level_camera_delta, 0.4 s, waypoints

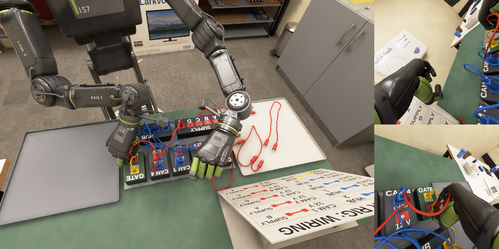R -159 555 240, 3 100 0, -50 2 -87, 1, tips 17 35 106, 18 58 109, 6 45 63, -10 43 56, -22 42 51. L 62 478 153, -13 84 -53, 60 49 63, 13, tips 17 -27 107, 17 -67 108, 6 -43 75, -10 -40 66, -21 -39 60. Base. Camera 625, 4 82 56, 100 -5 0

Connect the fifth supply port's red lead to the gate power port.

R502501501500500500499t502515492i503484490m500500500r500500500l500500500 L500500500500500500501t500501500i500500500m500500500r500500500l500499500 B500500500
